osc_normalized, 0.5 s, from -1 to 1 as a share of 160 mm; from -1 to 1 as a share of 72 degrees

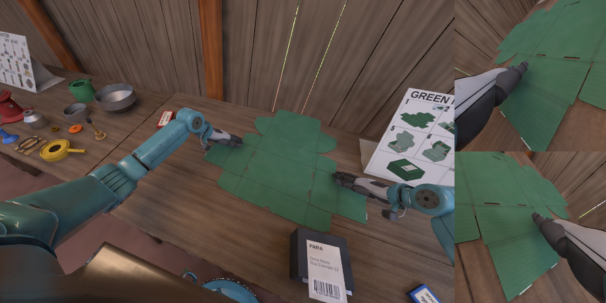R 522 -276 778, -11 5 -99, 88 47 -7, 29, tips 55 104 74, 27 143 97, 4 153 102. L 569 201 778, -12 -4 -99, -84 54 7, 29, tips 55 -104 74, 27 -143 97, 4 -153 102. Base. Head 20 50. Camera 150 26 1333, 61 22 -76, 34 -94 0

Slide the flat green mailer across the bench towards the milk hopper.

[0.000, 0.000, 0.000, 0.000, 0.000, 0.000, 0.40, 0.000, 0.000, 0.000, 0.000, 0.000, 0.000, 0.000, 0.000, 0.000, 0.000, 0.000, 0.000, 0.000, 0.000, 0.000, 0.41, 0.000, 0.000, 0.000, 0.000, 0.000, 0.000, -0.001, -0.005, -0.007, 0.000, 0.016, 0.000, 0.000, 0.000]
